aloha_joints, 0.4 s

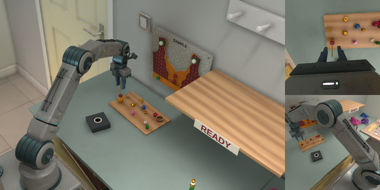R joints -19 46 0 69 0 64 19, 659 206 983, 1 -1 -100, 1 -100 1, 32. Torso joints 534. Base. Camera -308 -917 2101, 56 55 -62, 73 -68 4
[-0.337, 0.800, -0.004, 1.211, -0.005, 1.125, 0.330, 0.29, 0.534, 0.000, 0.000, 0.000]

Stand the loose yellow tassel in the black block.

[-0.337, 0.800, -0.004, 1.211, -0.005, 1.125, 0.331, 0.00, 0.534, 0.000, 0.000, 0.000]
